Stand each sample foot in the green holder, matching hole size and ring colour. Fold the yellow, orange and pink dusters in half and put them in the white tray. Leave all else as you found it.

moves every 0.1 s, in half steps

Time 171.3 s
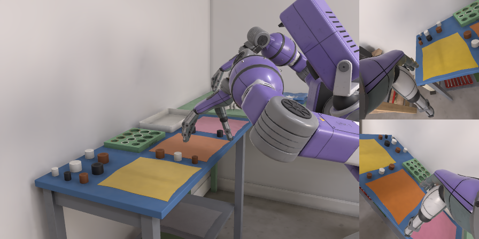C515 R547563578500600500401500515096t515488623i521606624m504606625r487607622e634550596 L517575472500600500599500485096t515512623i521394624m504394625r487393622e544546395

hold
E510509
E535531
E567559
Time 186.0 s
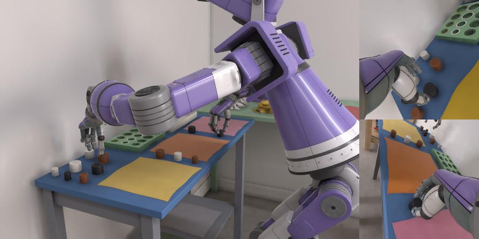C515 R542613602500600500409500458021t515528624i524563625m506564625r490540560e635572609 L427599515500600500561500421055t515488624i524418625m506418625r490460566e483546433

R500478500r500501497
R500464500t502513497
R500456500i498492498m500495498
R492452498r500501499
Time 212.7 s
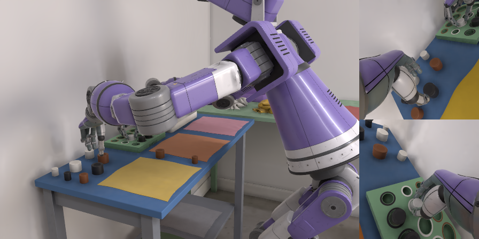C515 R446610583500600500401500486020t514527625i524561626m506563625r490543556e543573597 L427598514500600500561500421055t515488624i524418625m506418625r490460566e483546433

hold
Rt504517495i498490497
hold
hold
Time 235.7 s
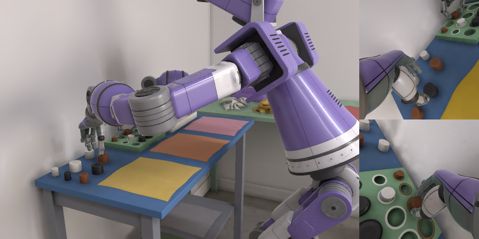C515 R441610601500600499401500486026t515525625i524566626m506567625r490543556e538559604 L427599515500600500561500421055t515488624i524418625m506418625r490460566e483546433

R500506500
R500506500
R501508502
R500500500
hold
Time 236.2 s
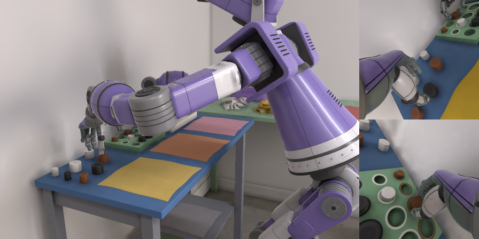C515 R441610601500600499401500486026t515525625i524566626m506567625r490543556e538559604 L427598514500600500561500421055t515488624i524418625m506418625r490460566e483546433

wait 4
Rt501510498i499494499m500497499
Rt500502500i500499500m500499500
Rt500499500i500501500m500501500
Rt500499500i500501500m500501500
R501502502t500498500i500502500m500502500
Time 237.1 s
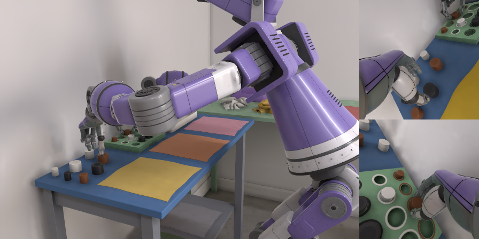C515 R441610601500600499401500486030t515523625i524568626m506569625r490543556e538559604 L427599515500600500561500421055t515488624i524418625m506418625r490460566e483546433

Rt500498500i500503500m500503500
Rt500494499i499508499m500507500r500499503
Rt500496499i499506499m500505500r500499505
Rm500502500r500499505
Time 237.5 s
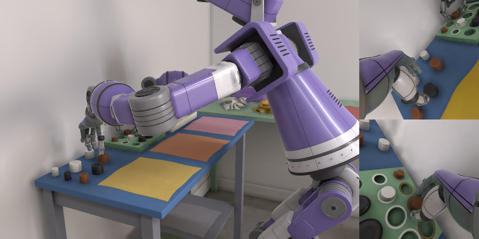C515 R441610601500600500401500486040t515519624i524574625m506574625r490542558e538559604 L427599515500600500561500421055t515488624i524418625m506418625r490460566e483546433

Rr500499505
Rt500501500r500499505
Ri500499500r500498504
hold
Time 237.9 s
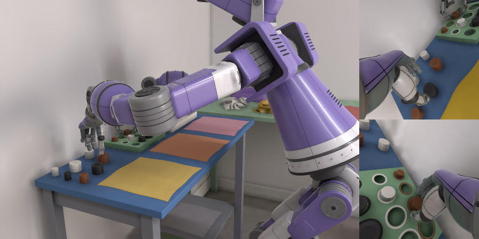C515 R441610601500600500401500486040t515519624i523575625m506574625r490541565e538559604 L427599515500600500561500421055t515488624i524418625m506418625r490460566e483546433

hold
R500484500t500495500i500505500m500505500r500500501 L500502500
R500468500 L500504500
R503454501 L500508500
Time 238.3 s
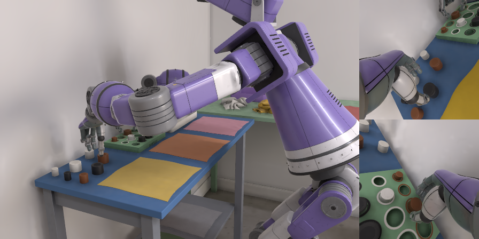C515 R441607601500600499401500486046t515516624i523578625m506578625r490540566e538558605 L427599515500600500561500421055t515488624i524418625m506418625r490460566e483546433

R507452500 L500510500
R525456503 L500510500
R546464507 L500510500
R566476509500502500500 L500512500
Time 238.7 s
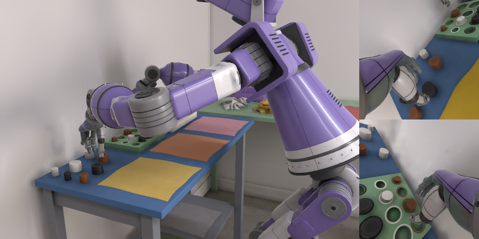C515 R446598602500600500401500487049t515515624i523579625m506579625r490540566e543557611 L427601515500600500561500421055t515488624i524418625m506418625r490460566e483547434

R576486510 L500512500
R583492511499504498500 L500512500
R586494511 L500514500
R592494513499502498500e582502544 L500516500
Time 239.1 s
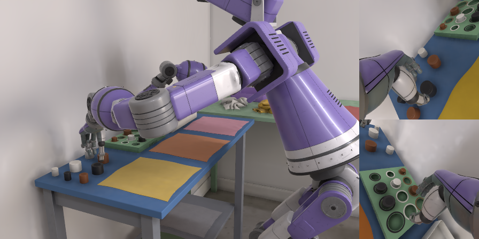C515 R463595604499600500401499489049t515515624i523579625m506579625r490540566e559560621 L427604515500600500561500421055t515488624i524418625m506418625r490460566e483548434

R593492514499504498500 L501516502
R592492513 L503514501
R592492513499502498500 L502514499
R593494512499502498500 L500514500
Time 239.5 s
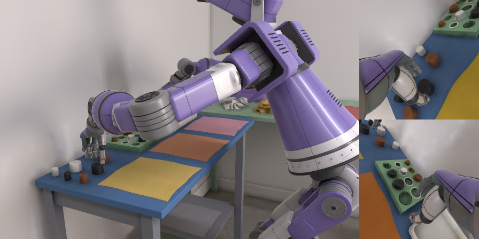C515 R483593607499600500400499491049t515515624i523579625m506579625r490540566e578560629 L427607515500600500561500421055t515488624i524418625m506418625r490460566e483549434

R591494511499504498500 L500514500
R586494511499504498500 L500514500
R579494511 L500512500
R572494511499502498500 L498512501
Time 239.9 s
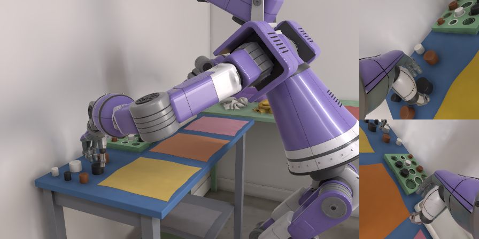C515 R501591609499600500400499494049t515515624i523579625m506579625r490540566e596555633 L427610515500600500561500421055t515488624i524418625m506418625r490460566e483550435

R569494510 L500512500
R562494510499502498500 L500510500
R556496508 L500508500
R546496507500502500500 L500508500
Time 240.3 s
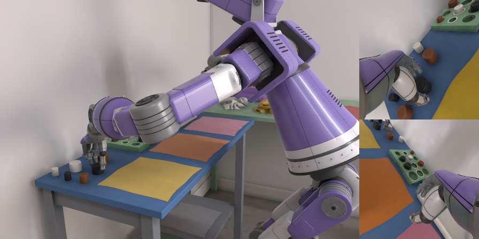C515 R515590611500600500400500495049t515515624i523579625m506579625r490540566e611547634 L427612515500600500561500421055t515488624i524418625m506418625r490460566e483551435

R538496505500502500500 L500506500
R520498502
R505500501
hold
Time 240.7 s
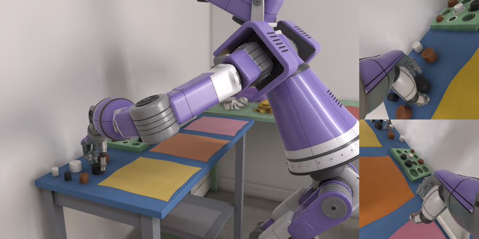C515 R520590612500600500400500496049t515515624i523579625m506579625r490540566e616543633 L427613515500600500561500421055t515488624i524418625m506418625r490460566e483551435

hold
L500500500t500497500i500503500m500503500
Lt500495500i500505500m500505500
Lt500495500i500505500
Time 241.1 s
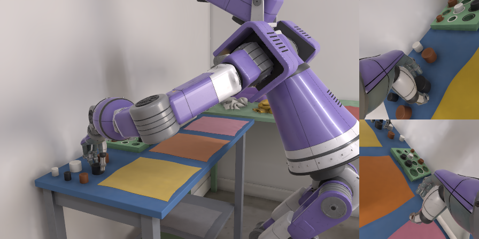C515 R520590612500600500400500496049t515515624i523579625m506579625r490540566e616543633 L427613515500600500561500421049t515485624i524421625m506421625r490460566e483551435

Lt500496500i500505500m500505500
Lt500496500i500505500m500505500
Lt500496500i500505500m500505500
Lt500496500i500505500m500505500
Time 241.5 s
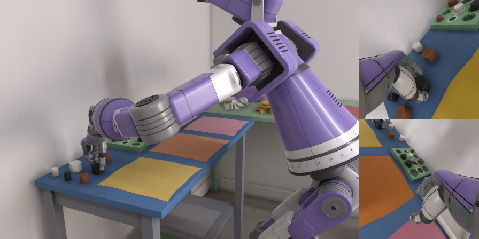C515 R520590612500600500400500496049t515514624i523579625m506579625r490540566e616543633 L427613515500600500561500421038t515480624i524427625m506427625r490460566e483551435

Lt500496500i500505500m500505500
Lt500496500i500505500m501500500
Lt500501500i500505500m500499500
Lt500497499i500501499m500502499
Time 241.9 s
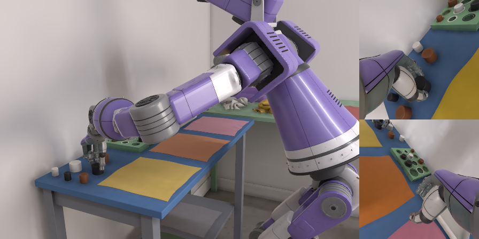C515 R520590612500600500400500496049t515514624i523579625m506579625r490540566e616543633 L427613515500600500561500421036t515480625i524431626m507428625r490460566e483551435

Lt500491498i499503499m499506499r500500498
Lt501488498i499504499r500500497
Lt501491498i499504499r500500497
Lt501490498r500500497
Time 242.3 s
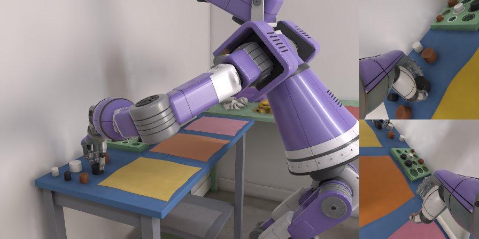C515 R520590612500600500400500496049t515514624i523579625m506579625r490540566e616543633 L427613515500600500561500421033t515478624i523431625m506429625r490460563e483551435

Li500505499m500505498r500500497
Lm500506498r500500497
Lt500490498r500500497
Lt500489498i499505499r500499497
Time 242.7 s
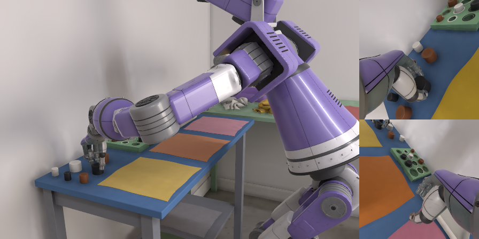C515 R520590612500600500400500496049t515514624i523579625m506579625r490540566e616543633 L427613515500600500561500421033t516478624i524431625m506429625r490460560e483551435

L500498500r500499497
L500486500
L500470500t500488498r500499498
L500458500m500506498
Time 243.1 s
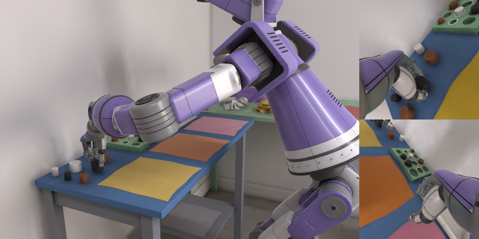C515 R520590612500600500400500496049t515515624i523579625m506579625r490540566e616543633 L427609515500600500562500421033t515478624i524431625m506429625r490458556e483550435

L502454503i499506499r500498499
L507454515500502500500m500507498
L513454529
L523470547500504500500t501487497
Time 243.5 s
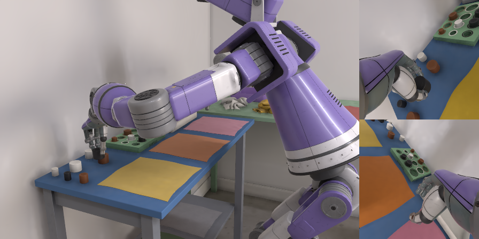C515 R520590612500600500400500496049t515514624i523579625m506579625r490540566e616543633 L429600518500600500561500421033t515478624i523431625m506429625r490457556e482548435

L531486559500506500500t501486497
L533498567499506498500e481510539
L537500573500506500500
L538498575500506500500
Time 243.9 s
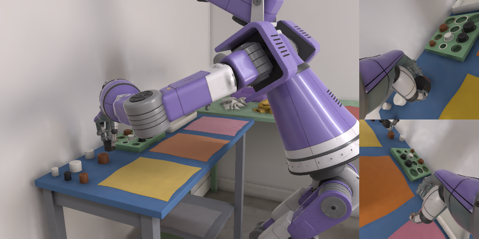C515 R520590612500600500400500496049t515515624i523579625m506579625r490540566e616543633 L437599534500600500557500418033t515478624i523431625m506429625r490457556e478550443

L540500579500508500500
L541500583500508500500
L542500585500508500500
L542500582500508500500
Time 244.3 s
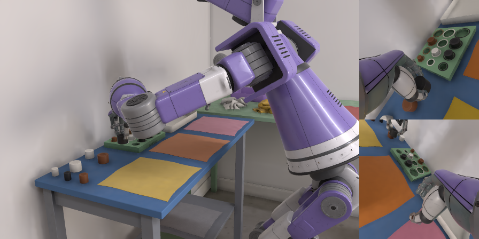C515 R520590612500600500400500496049t515515624i523579625m506579625r490540566e616543633 L445598551500600499552499415033t515478624i523431625m506429625r490457556e475555456

L542500582501508502500e489510567
L542500582501506502500e491508571
L542498585500506500500e493508574
L542498582500508500500
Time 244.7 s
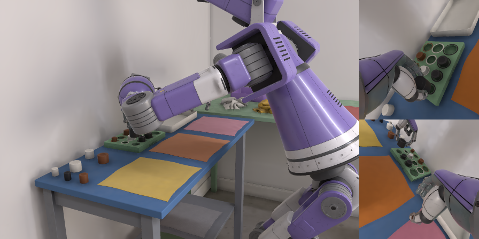C515 R520590612500600500400500496049t515515624i523579625m506579625r490540566e616543633 L454599569500600499548499412033t515478624i523431625m506429625r490457556e473557472

L539500577500508500500
L538500575502506499500
L537500573503506501500
L535500570501506502500
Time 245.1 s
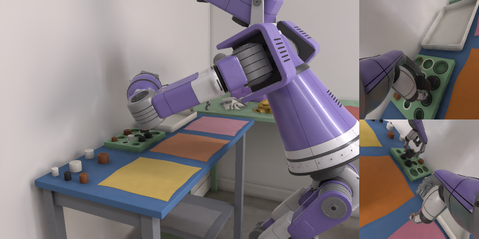C515 R520590612500600500400500496049t515515624i523579625m506579625r490540566e616543633 L461599584500600500544500410033t515478624i523431625m506429625r490457556e474559487

L532500565500506500500
L531500559500506500500
L527500553e514492550
L523508547
